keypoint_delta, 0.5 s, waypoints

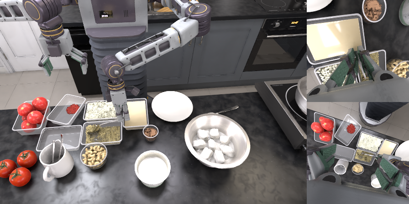R -305 469 587, 0 100 0, 99 0 10, 112. L -125 687 555, 8 98 -19, 21 -20 -96, 11. Camera 761, 0 73 68, 100 -1 0

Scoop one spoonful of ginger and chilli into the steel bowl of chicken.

R500500500496499500505500501 L540499465441510567442494546
